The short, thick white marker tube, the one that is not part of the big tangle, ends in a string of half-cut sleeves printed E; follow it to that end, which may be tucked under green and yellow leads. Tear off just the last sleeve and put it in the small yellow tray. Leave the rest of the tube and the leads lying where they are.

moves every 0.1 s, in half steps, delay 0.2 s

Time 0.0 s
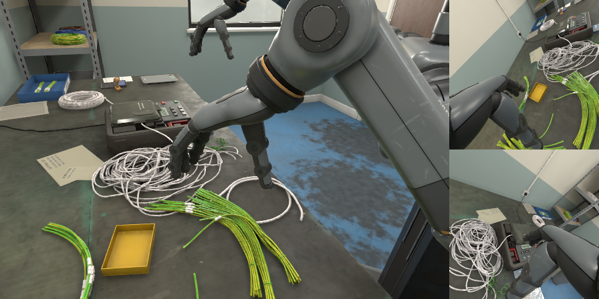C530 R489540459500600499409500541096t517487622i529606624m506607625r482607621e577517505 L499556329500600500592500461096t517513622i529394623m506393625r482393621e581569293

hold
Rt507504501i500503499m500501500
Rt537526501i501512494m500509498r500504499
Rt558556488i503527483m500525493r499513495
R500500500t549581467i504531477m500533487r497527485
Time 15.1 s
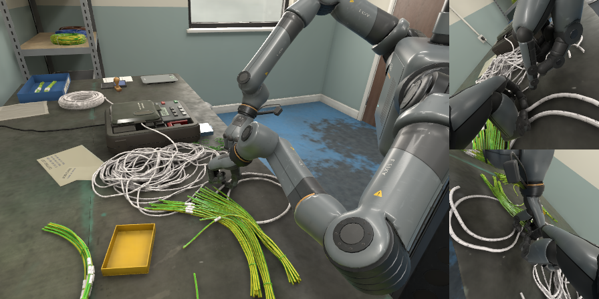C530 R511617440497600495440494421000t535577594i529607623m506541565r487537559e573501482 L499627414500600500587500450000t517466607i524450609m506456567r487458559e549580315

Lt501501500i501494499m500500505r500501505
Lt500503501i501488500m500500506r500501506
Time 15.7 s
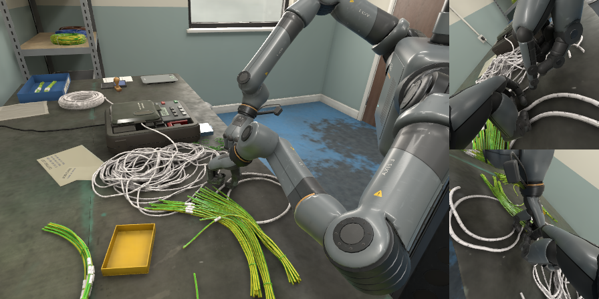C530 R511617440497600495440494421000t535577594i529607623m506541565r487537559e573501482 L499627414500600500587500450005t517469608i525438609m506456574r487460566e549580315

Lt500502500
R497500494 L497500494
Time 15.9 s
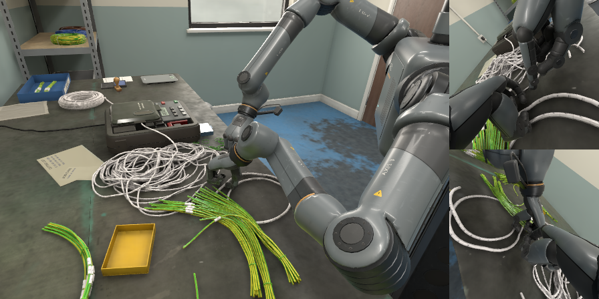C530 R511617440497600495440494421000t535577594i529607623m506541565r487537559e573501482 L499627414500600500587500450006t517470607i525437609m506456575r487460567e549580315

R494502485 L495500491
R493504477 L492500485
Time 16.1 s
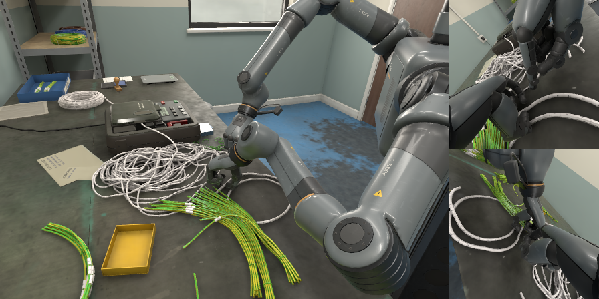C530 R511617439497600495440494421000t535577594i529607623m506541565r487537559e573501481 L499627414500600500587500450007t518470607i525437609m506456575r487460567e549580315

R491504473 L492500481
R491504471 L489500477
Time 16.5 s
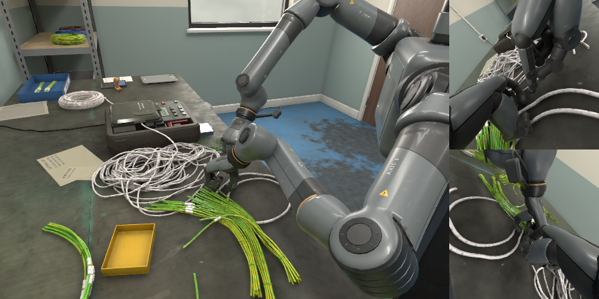C530 R509618434497600495440495421000t535577594i529607623m506541565r487537559e571502477 L497627410500600500587500450007t518471607i525437609m506456575r487460567e550578312

R491504475 L490500483
R494504479 L494502485
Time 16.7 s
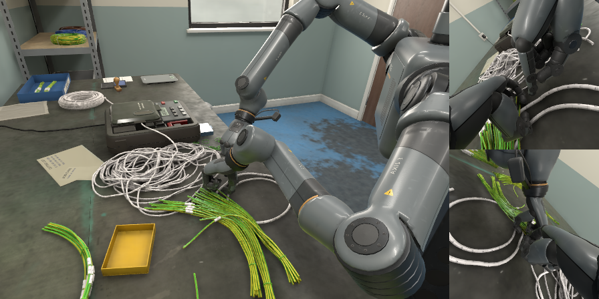C530 R508619430496600495440494421000t535577594i529607623m506541565r487537559e570503475 L496627408501600500587499450008t517471608i525437609m506456575r487460567e550576311

R494502483 L497502490t500499500
R497502490 L497502494
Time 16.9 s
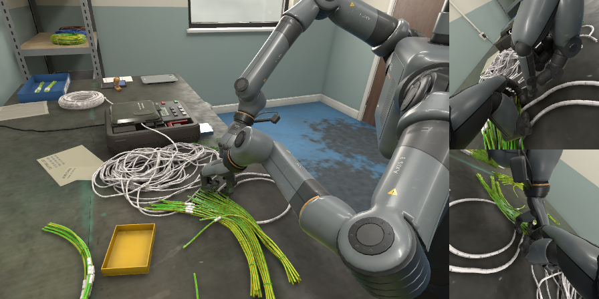C530 R507620428496600496440494421000t535577594i529607623m506541565r487537559e569504473 L495627406501600500587499450007t517471608i525437609m506456575r487460567e551575310

hold
Lt500500499
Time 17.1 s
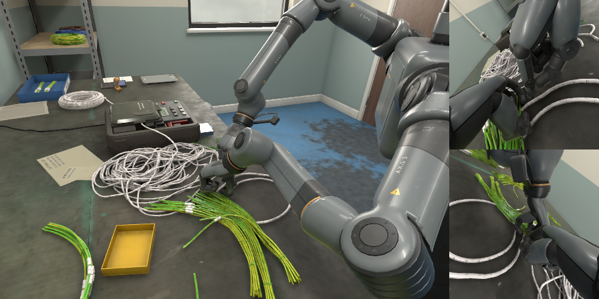C530 R506620427496600496440494421000t535577594i529607623m506541565r487537559e568504472 L495627405501600500587499450007t517470608i525437609m506456575r487460567e551575309

hold
L500500500t500498499i500503499
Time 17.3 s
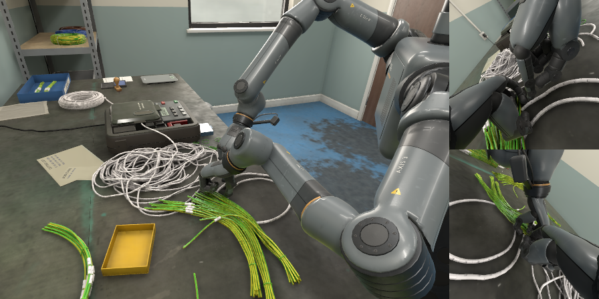C530 R506620427496600495440494421000t535577594i529607623m506541565r487537559e568504472 L495627405501600500587499450007t518470608i525437609m506456575r487460567e551575309

Lt499495500i499505500
L500502500i499505500
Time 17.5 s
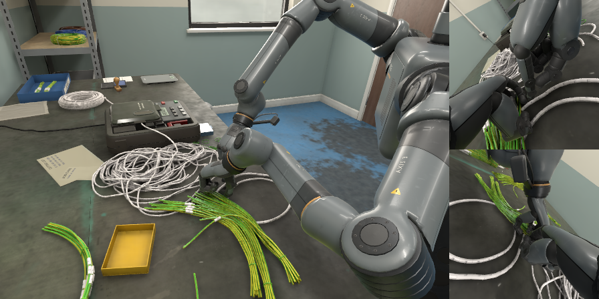C530 R506620427496600495440494421000t535577594i529607623m506541565r487537559e568504472 L495627405501600500587499450006t518470607i525439609m506456575r487460567e551575309

Li500505500
Lt500499500i499505500
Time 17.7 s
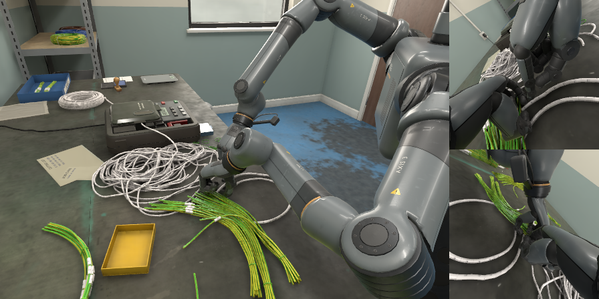C530 R507620427496600495440494421000t535577594i529607623m506541565r487537559e568504472 L495627405501600500587499450002t517468608i525442609m506456575r487460567e551575309

Lt500502500i499505500
Li499505500
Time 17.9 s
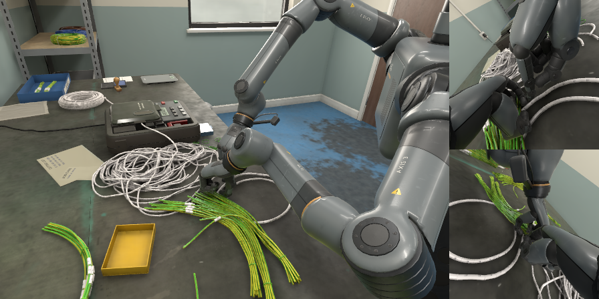C530 R507620427496600495440494421000t535577594i529607623m506541565r487537559e568504472 L495627405501600500587499450001t517468608i525445609m506456575r487460567e551575309

Li500505499
L500502500i500505499
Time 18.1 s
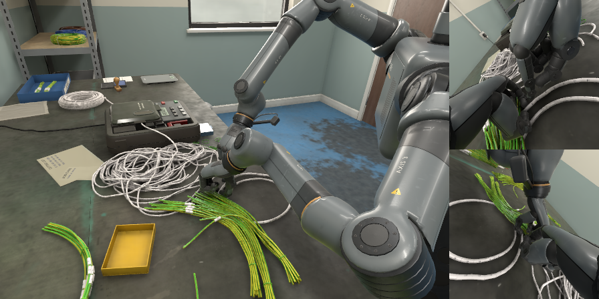C530 R506620427496600495440494421000t535577594i529607623m506541565r487537559e568504472 L495627405501600500587499450000t517469608i524449609m506456575r487460567e551575309

Lt500496499i500501499
Lt501493498i500503498m500500497r500500497
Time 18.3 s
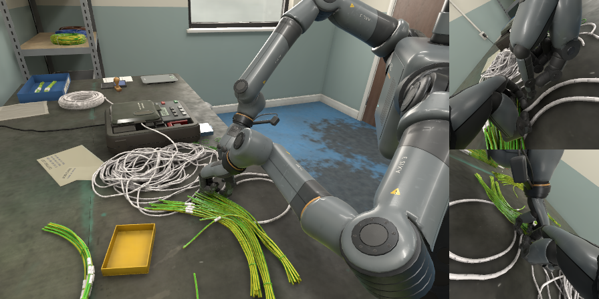C530 R506620427496600495440494421000t535577594i529607623m506541565r487537559e568504472 L495628405501600500587499450000t517469608i524451609m506456575r487460567e551575309

L500502500
Lm500500497r500500497
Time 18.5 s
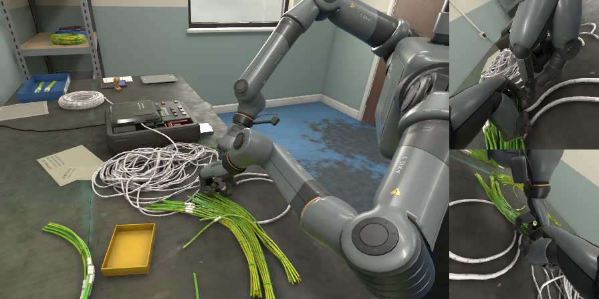C530 R506620427496600495440494421000t535577594i529607623m506541565r487537559e568504472 L495628405501600500587499450000t517468608i524451608m506456574r487460566e551575309

Lm500500497r500500497
L498504500m500500497r500500497
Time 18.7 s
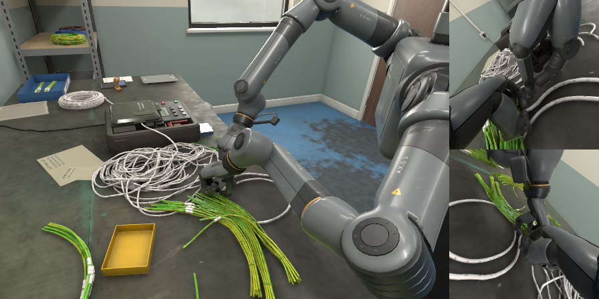C530 R507620427496600495440494421000t535577594i529607623m506541565r487537559e568504472 L495628405501600500587499450000t517467607i524451609m506456572r487460564e551575309

Lm500500497r500500497
hold
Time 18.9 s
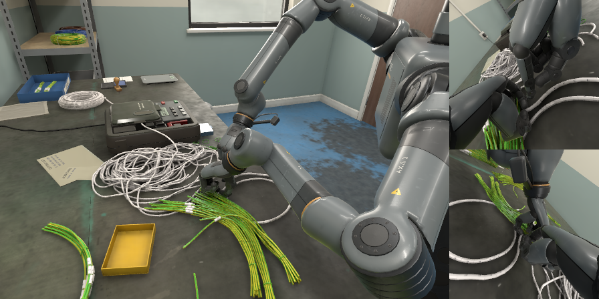C530 R507620427496600495440494421000t535577594i529607623m506541565r487537559e568504472 L495628405501600500587499450000t517467607i524451609m506456570r487460562e551575309

Lm500500497r500499498
hold
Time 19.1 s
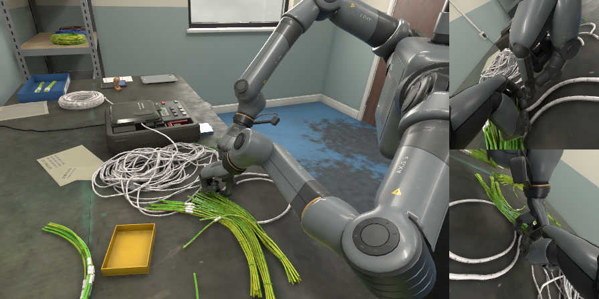C530 R507620427496600495440494421000t535577594i529607623m506541565r487537559e568504472 L495628405501600500587499450000t517467607i524451609m506456568r487460560e551575309

hold
R500502498
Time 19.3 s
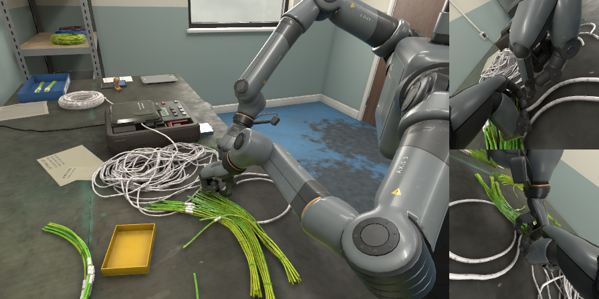C530 R507620427496600495440494421000t535577594i529607623m506541565r487537559e568504472 L495628405501600500587499450000t517467607i524451609m506456566r487459559e551575309

R499508494
R501512492
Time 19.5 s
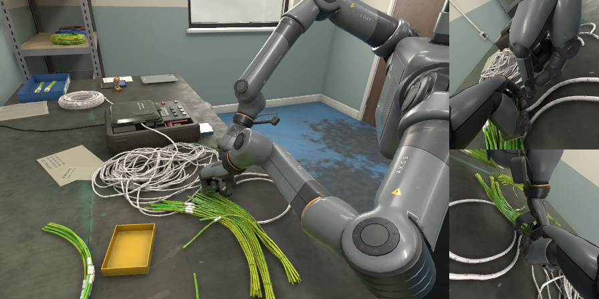C530 R507620426496600495440494421000t535577594i529607623m506541565r487537559e568504472 L495628405501600500587499450000t517467607i524451609m506456566r487459559e551575309

R501514492
R499514492
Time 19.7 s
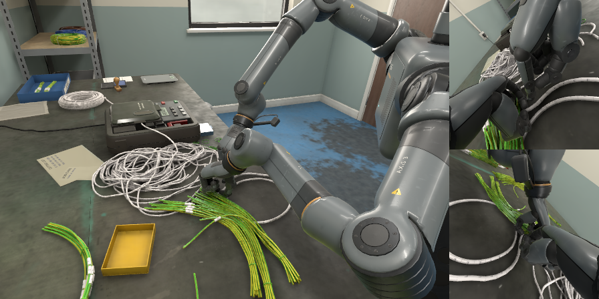C530 R507621425496600495440494421000t535577594i529607623m506541565r487537559e568505471 L495628405501600500587499450000t517467607i524451609m506456566r487459559e551575309

R500514496
R498512500
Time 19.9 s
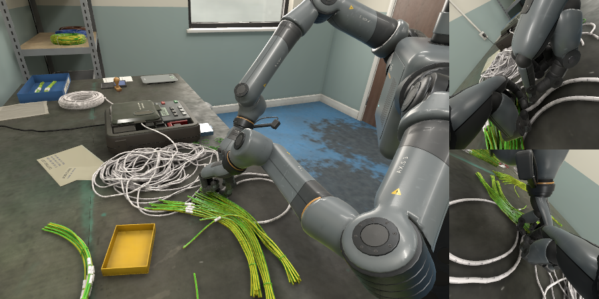C530 R507623424496600495440494421000t535577594i529607623m506541565r487537559e567507471 L495628405501600500587499450000t517467607i524451609m506456566r487459559e551575309

R498510500i500503498
R500508500i500503498
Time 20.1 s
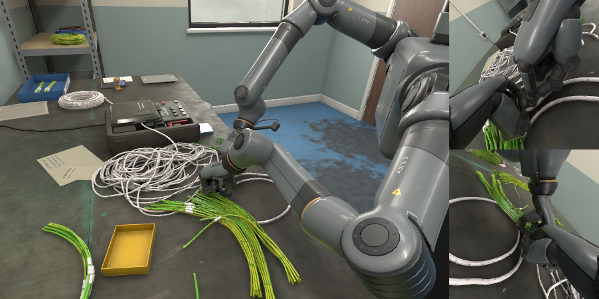C530 R507624424496600495440494421000t535577594i529607623m506541565r487537559e567508471 L495628405501600500587499450000t517467607i524451609m506456566r487459559e551575309

R500506500502500500500i500504497
Ri500504497
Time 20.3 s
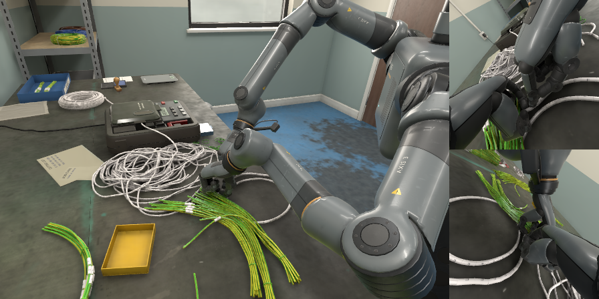C530 R507624424496600495440493421000t535577594i529607623m506541565r487537559e567508472 L495628405501600500587499450000t517467607i524451609m506456566r487459559e551575309

Ri501504496
hold
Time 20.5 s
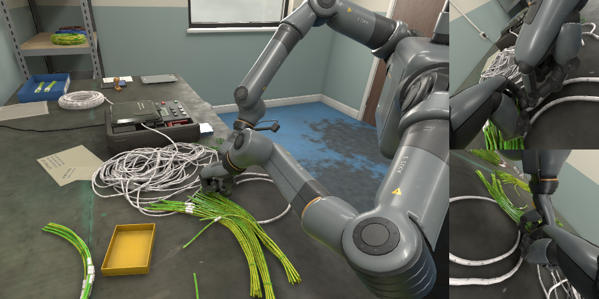C530 R507624424496600495440493421000t535577594i529608623m506541565r487537559e567508472 L495628405501600500587499450000t517467607i524451609m506456566r487459559e551575309

Ri500503496
Ri500502496
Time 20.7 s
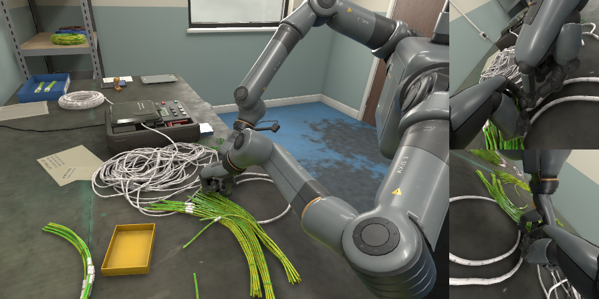C530 R507625424496600495440494421000t535577594i529610621m506541565r487537559e567508472 L495628405501600500587499450000t517467607i524451609m506456566r487459559e551575309

hold
Ri500498500
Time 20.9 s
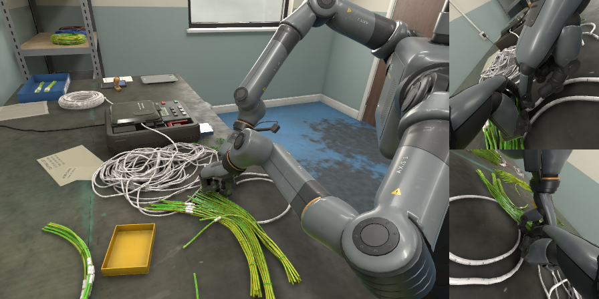C530 R507625424496600496440494421000t535577594i530611618m506541565r487537559e567508471 L495628405501600500587499450000t517467607i524451609m506456566r487459559e551575309

Ri500499502
Ri500499503
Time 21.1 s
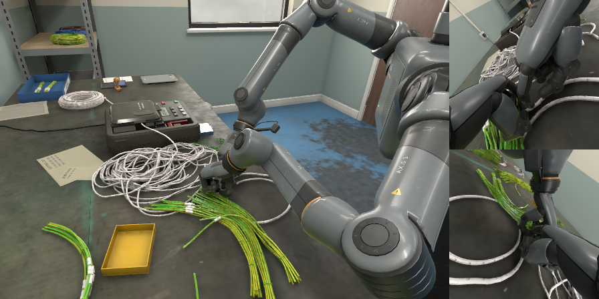C530 R507625424496600496440494421000t535577594i530611617m506541565r487537559e567508471 L495628405501600500587499450000t517467607i524451609m506456566r487459559e551575309

R500502500i500499502
R500504500
